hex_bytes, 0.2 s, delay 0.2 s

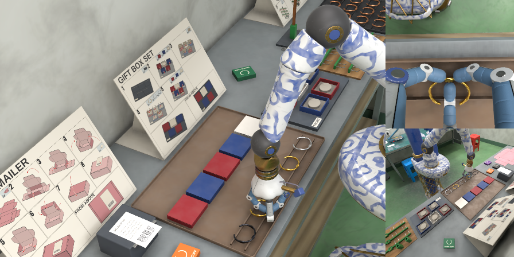R 143 1163 1039, 6 100 -3, -88 4 -48, 14, tips 0 -15 133, 13 7 133, -12 7 133. Base. Camera 1172, -4 63 77, 100 6 0

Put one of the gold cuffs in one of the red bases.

800800800800800800F488008448017B97E58048397D57F7800800800
